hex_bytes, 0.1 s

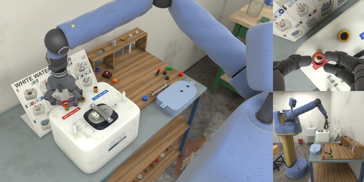R -261 873 790, 0 100 1, 99 0 11, 26, tips 0 -26 159, 15 22 160, -15 23 160. Base. Camera 1113, 5 70 71, 100 -7 0

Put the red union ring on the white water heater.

81380C818832821801EDD800800800800800800800800800800800800
